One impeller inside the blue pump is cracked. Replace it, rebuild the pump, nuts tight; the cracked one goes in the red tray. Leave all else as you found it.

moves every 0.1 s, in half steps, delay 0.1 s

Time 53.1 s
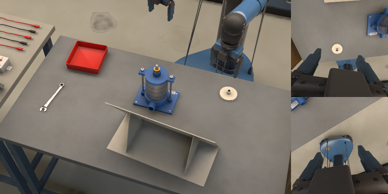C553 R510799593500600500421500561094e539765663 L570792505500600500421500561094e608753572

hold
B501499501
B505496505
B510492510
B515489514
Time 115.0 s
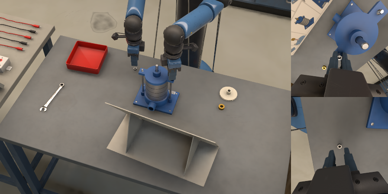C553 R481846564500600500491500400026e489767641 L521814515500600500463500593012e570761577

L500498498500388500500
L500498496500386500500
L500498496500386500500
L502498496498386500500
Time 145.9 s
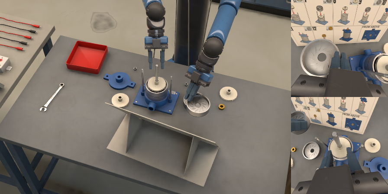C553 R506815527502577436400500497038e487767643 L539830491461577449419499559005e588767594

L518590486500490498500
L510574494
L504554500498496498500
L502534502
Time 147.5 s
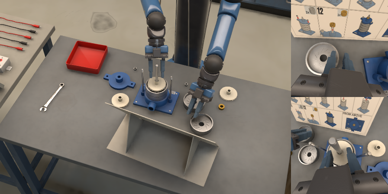C553 R506825519501577436400500498038e489767634 L542843488466577446416500554021e586766590

R500510492 L500484500
hold
hold
R500498502500500500462
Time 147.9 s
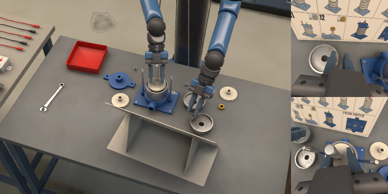C553 R506827518501577436400500498038e489767632 L542840489466577446416500554021e587767591

hold
R500500500
hold
hold
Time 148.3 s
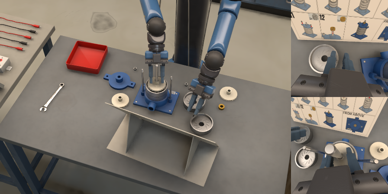C553 R506827518501577436400500498029e489767633 L542840488465577446416500554021e587767591

hold
hold
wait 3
R500482500
R500462500
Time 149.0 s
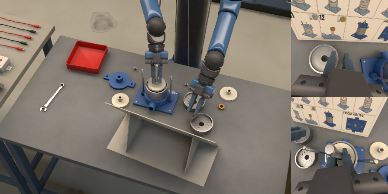C553 R506826518501577436400500498018e489767633 L542840488465577446416500554021e587767591

R500436500
R500416500
R500408500
R500410500
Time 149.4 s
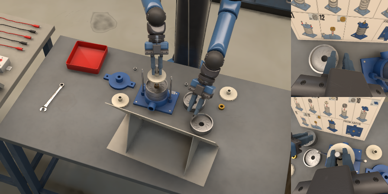C553 R506811518501577436400500498018e489767634 L542840488465577446416500554021e587767591

R500414502500498500500
R498424512500496500500 L500498504
R492448546500490500500 L500492516
R487474578500484500500 L498484536500504500500
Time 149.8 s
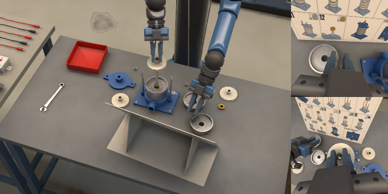C553 R505793522504577436400500494018e488767636 L542839490465577446416500554021e587767593

R487512592500480500500 L487472564498510500500
R489548590500474500500 L471464586498512500500
R491574574500472500500 L457464592500516500500
R492590556500470500500 L445466588500520500500
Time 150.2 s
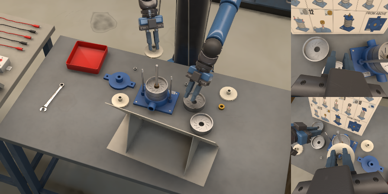C553 R503799539514577438402500478018e486766652 L538833504462577448420500560021e591767603

R496600542500468500500 L437470584500520500500
R498604534500468500500 L431472583502522502500
R500604526500470500500 L425470577502522502500
R500604522500472500500 L419470573500520500500
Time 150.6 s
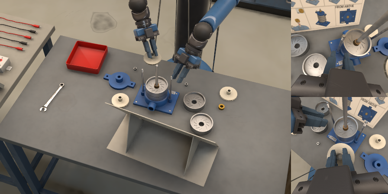C553 R502822548529577443411500455018e489764661 L524826523454577455430500571021e597767612

R500604516500474500500 L412472559500518500500
R500602510500478502500 L414476541500516502500
R500586506500484502500 L436484510502510502500
R500566502500490500500 L462494486502506500500
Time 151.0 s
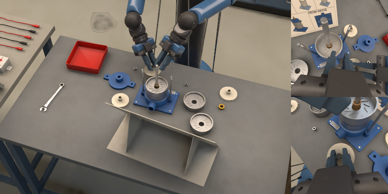C553 R502847551539576449421500439018e491766652 L505820534449577461439500579021e596767607

R500544502502494500500 L482496484
R500524502502498502520 L494498496
R500510502500500502500
hold
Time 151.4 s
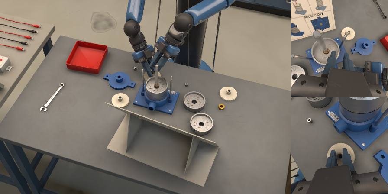C553 R502853551540577450422500437018e490767648 L503820532449577462440500580021e594767605

hold
hold
hold
hold
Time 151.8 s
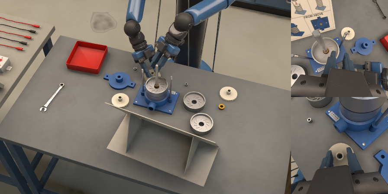C553 R502853551540577450422500437038e490767648 L503820532449577462440500580021e594767605

hold
hold
R500488502 L494514496
R500476500 L488530490
R500458498 L480546484
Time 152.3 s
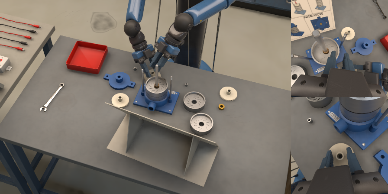C553 R502852552540577450422500437038e490766650 L502822531449577462440500580021e592767604

R500448500 L476554482
R500456502 L480544486
R500470500 L490526492
R502484500 L496510498
